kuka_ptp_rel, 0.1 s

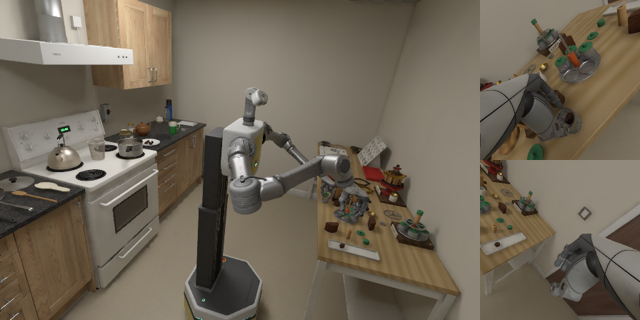R joints 37 84 -20 123 79 -72 31, 588 -388 1243, 0 0 -100, 96 30 0, 33, tips 15 26 134, 25 75 135, 7 75 135, -11 43 71. L joints 21 69 -50 104 40 -36 37, 596 417 897, 0 0 -100, -97 26 0, 22, tips 14 -24 134, 17 -75 136, 7 -47 75, -11 -44 68. Torso joints 855. Base. Camera 360 -1341 1772, -22 90 -37, 96 28 9

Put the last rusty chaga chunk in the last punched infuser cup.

R: GRIP(32.6)
L: PTP_REL {A1 0.16, A2 -0.56, A3 0.30, A4 0.91, A5 -1.00, A6 -1.50, A7 1.18}
L: GRIP(22.4)
L: SET_thumb({thumb_x 0.3, thumb_y -0.9, thumb_z 0.0})
L: SET_ring({ring_x 0.0, ring_y 0.4, ring_z 1.3})
